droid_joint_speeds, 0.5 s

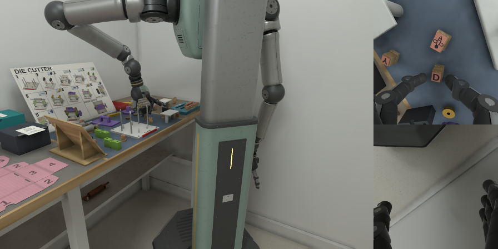R joints -17 10 -2 46 -7 -28 2, 151 -333 434, 1 -5 -100, 99 11 0, 126, tips 0 -75 145, 23 74 147, 0 74 147, -23 74 147. L joints 76 74 -119 135 -46 -25 58, 280 248 858, 5 -23 -97, -20 95 -24, 24, tips 0 22 145, 23 -103 129, 0 -20 146, -23 -96 135. Torso joints 815. Base. Camera -863 419 1207, 89 -31 -34, -32 -95 2

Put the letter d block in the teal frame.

[0.00, 0.00, 0.00, 0.00, 0.00, 0.00, 0.00, 0.00, 0.000, 0.000, 0.000, 0.000, 0.000, 0.000, 0.000, 0.000, 0.000, 0.000, 0.000, 0.000, 0.16, -0.09, 0.13, 0.02, -0.38, 0.28, -0.49, 0.81, 0.000, 0.000, 0.000, 0.000, 0.000, 0.000, 0.000, 0.000, 0.000, 0.000, -0.006, -0.005, 0.000, 0.000, 0.000, 0.000]
